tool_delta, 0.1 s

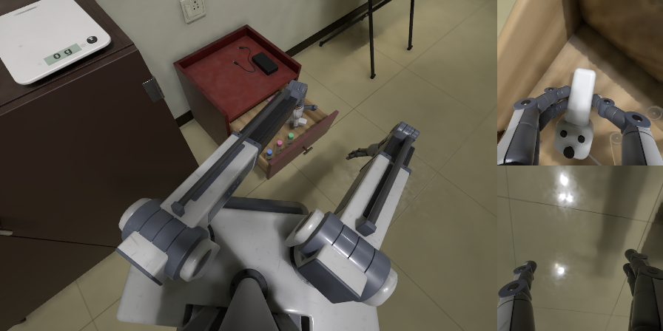R 508 831 382, -1 100 0, -79 -1 62, 126, tips 0 -75 146, 12 74 147, -12 74 147. L 241 846 636, 23 96 16, -21 21 -95, 29, tips 0 24 145, 12 -21 146, -12 -24 146. Camera 894, 0 91 42, 100 0 0

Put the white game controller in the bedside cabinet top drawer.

R500500500 L496505517500500500485t500472488i500519494m500523492
